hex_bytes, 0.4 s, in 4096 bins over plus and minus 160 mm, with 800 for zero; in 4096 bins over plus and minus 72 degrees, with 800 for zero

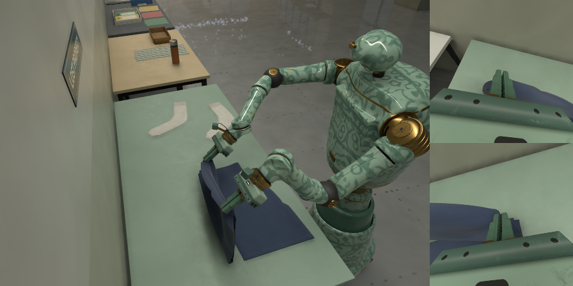R -64 843 944, -73 64 -25, -32 1 95, 5. L 10 708 565, -75 61 -26, -32 0 95, 3. Base. Camera 1791, -2 63 78, 100 3 0

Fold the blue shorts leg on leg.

7887FF79E800800800F5D71C7FB741800800800FFF800800800
